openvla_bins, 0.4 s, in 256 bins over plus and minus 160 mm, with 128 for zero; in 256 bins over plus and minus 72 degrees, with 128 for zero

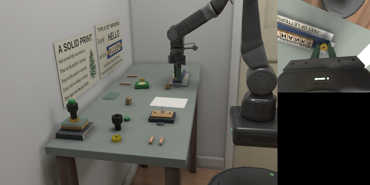R 195 -76 1372, 5 94 33, 17 32 -93, 26. Base. Camera 441, -6 -94 -33

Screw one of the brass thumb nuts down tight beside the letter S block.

128 128 127 129 150 136 96 128 128 128
